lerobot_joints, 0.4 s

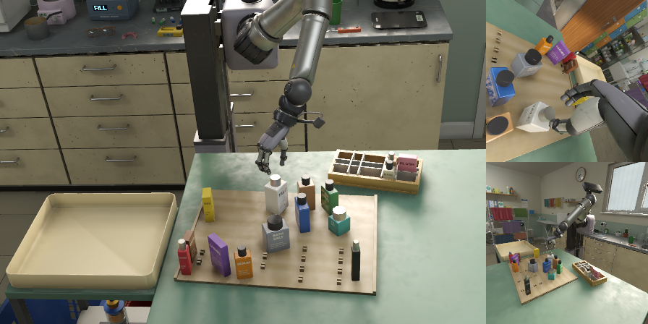R joints 138 12 -70 123 -1 -20 77, 139 -530 149, 0 0 -100, -75 -66 0, 36, tips 13 15 105, 20 64 105, 5 64 106, -8 34 55. Torso joints 816. Base. Camera 268 -1876 1102, -13 81 -57, 99 10 -8
{"j1.pos": 137.6, "j2.pos": 11.7, "j3.pos": -69.8, "j4.pos": 122.6, "j5.pos": -0.8, "j6.pos": -20.3, "j7.pos": 77.4, "grip.pos": 44, "thumb_x.pos": 12.6, "thumb_y.pos": 15.3, "thumb_z.pos": 104.7, "index_x.pos": 20.1, "index_y.pos": 63.6, "index_z.pos": 105.3, "middle_x.pos": 5.2, "middle_y.pos": 63.5, "middle_z.pos": 105.6, "ring_x.pos": -8.3, "ring_y.pos": 33.9, "ring_z.pos": 55.3, "t1.pos": 815.8, "forward.pos": 0.0, "left.pos": 0.0, "turn_left.pos": 0.0}

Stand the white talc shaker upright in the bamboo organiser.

{"j1.pos": 132.7, "j2.pos": 15.4, "j3.pos": -65.9, "j4.pos": 122.0, "j5.pos": 1.1, "j6.pos": -15.6, "j7.pos": 79.6, "grip.pos": 44, "thumb_x.pos": 12.7, "thumb_y.pos": 15.1, "thumb_z.pos": 104.7, "index_x.pos": 20.1, "index_y.pos": 63.2, "index_z.pos": 105.3, "middle_x.pos": 5.2, "middle_y.pos": 63.6, "middle_z.pos": 105.6, "ring_x.pos": -8.3, "ring_y.pos": 33.7, "ring_z.pos": 54.6, "t1.pos": 815.8, "forward.pos": 0.2, "left.pos": 0.2, "turn_left.pos": 0.0}
